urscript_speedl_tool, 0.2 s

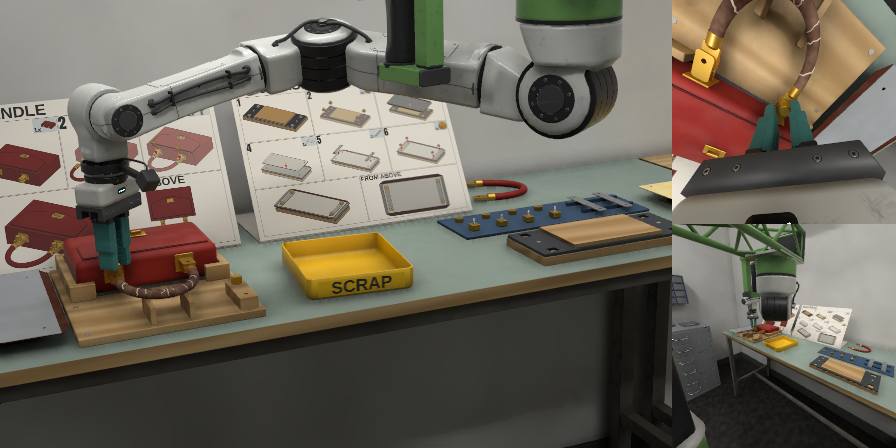R -350 499 1546, 0 100 0, -42 0 -91, 20. Base. Camera 563, -1 28 96, 100 4 0

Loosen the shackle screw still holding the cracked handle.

speedl(in_tool([0.000, 0.002, -0.001, -0.01, 0.00, 2.17]), a=5)
rq_move(201)
set_base([0.000, 0.000, 0.00])
